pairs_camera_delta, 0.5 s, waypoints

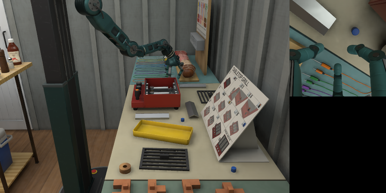R 190 -132 1744, 4 89 46, -100 8 -6, 52, tips 0 -41 153, 27 16 153, -26 15 153. Base. Camera 627, -3 -92 -39

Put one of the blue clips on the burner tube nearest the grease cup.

position x=-4 y=+6 z=-15 rotation rx=-1.0 ry=+9.2 rz=+4.7 grip=-25 thumb thumb_x=+0 thumb_y=+13 thumb_z=-1 index index_x=-13 index_y=-7 index_z=-2 middle middle_x=+11 middle_y=-7 middle_z=-2 | base forward=+0 left=+0 turn_left=+0.0
